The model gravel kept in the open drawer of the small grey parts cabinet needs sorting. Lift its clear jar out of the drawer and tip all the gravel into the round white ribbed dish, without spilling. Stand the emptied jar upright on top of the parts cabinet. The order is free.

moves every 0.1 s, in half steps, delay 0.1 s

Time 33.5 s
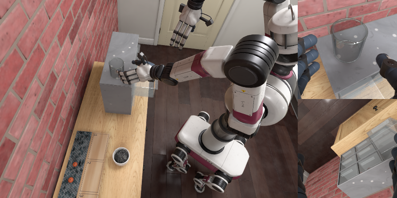C557 R554635423500600500441500419126t500425645i523574647m500574647r477574647e632582438 L494662393425546547553501585086t500553645i523449646m500449647r477449647e569577320

L518486488500500500500e420574358
L508492490e440564403
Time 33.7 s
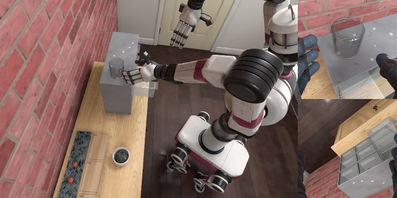C557 R554635423500600500441500419126t500425645i523574647m500574647r477574647e632582438 L496661392424545547553501585086t500553645i523449646m500449647r477449647e565580312

Le472532457
L502500502
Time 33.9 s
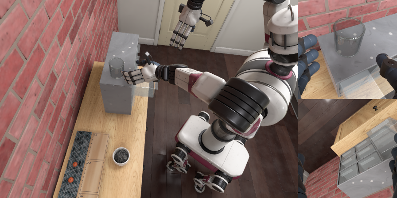C557 R554635423500600500441500419126t500425645i523574647m500574647r477574647e632582438 L497660391425546547553501585086t500553645i523449646m500449647r477449647e558587301

hold
hold
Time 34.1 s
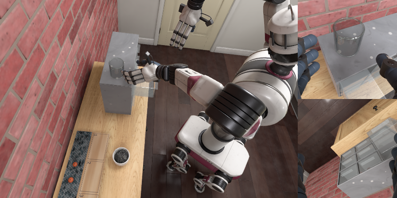C557 R554635423500600500441500419126t500425645i523574647m500574647r477574647e632582438 L497660391425546547553501585086t500553645i523449646m500449647r477449647e557588300

hold
hold
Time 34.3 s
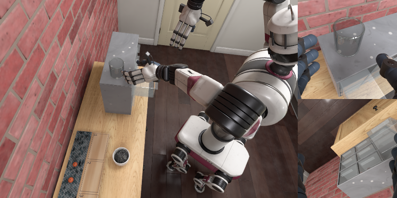C557 R554635423500600500441500419126t500425645i523574647m500574647r477574647e632582438 L497660391425546547553501585086t500553645i523449646m500449647r477449647e557588300

hold
hold
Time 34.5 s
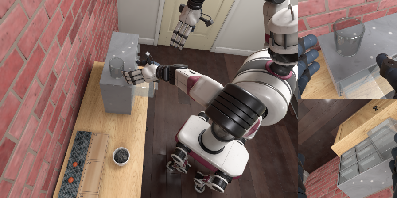C557 R554635423500600500441500419126t500425645i523574647m500574647r477574647e632582438 L497660391425546547553501585086t500553645i523449646m500449647r477449647e557588300

hold
hold
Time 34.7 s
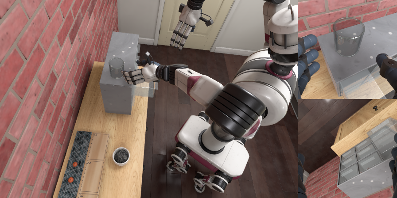C557 R554635423500600500441500419126t500425645i523574647m500574647r477574647e632582438 L497660391425546547553501585086t500553645i523449646m500449647r477449647e557588300

hold
hold
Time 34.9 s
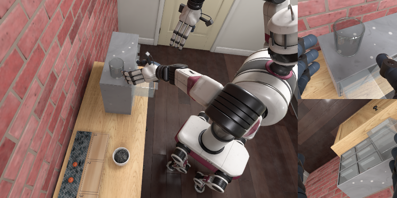C557 R554635423500600500441500419126t500425645i523574647m500574647r477574647e632582438 L497660391425546547553501585086t500553645i523449646m500449647r477449647e557588300

hold
hold
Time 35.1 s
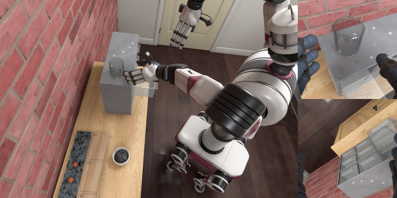C557 R554635423500600500441500419126t500425645i523574647m500574647r477574647e632582438 L497660391425546547553501585086t500553645i523449646m500449647r477449647e557588300

hold
hold
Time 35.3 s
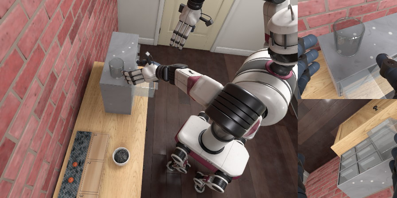C557 R554635423500600500441500419126t500425645i523574647m500574647r477574647e632582438 L497660391425546547553501585086t500553645i523449646m500449647r477449647e557588300

done
